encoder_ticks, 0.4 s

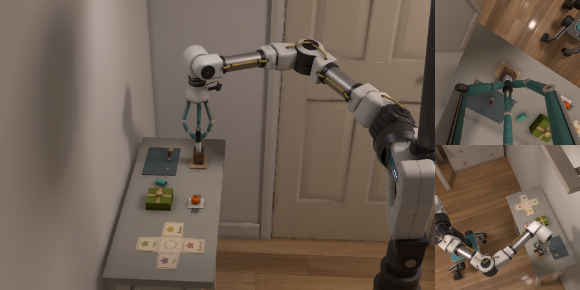R joints 116 56 -109 81 102 -91 -66, 646 -451 122, 1 0 -100, -1 100 0, 15, tips 0 -14 199, 13 7 199, -11 8 199. Torso joints 288. Base. Camera 502 1375 1301, 3 -83 -56, -100 -4 0
3371,2681,813,2975,3203,1018,1294,15,0,-14,199,13,7,199,-11,8,199,288,0,0,2048

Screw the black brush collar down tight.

3408,2672,760,2974,3229,1038,1940,0,0,-5,196,-1,0,194,0,-1,194,286,0,0,2048
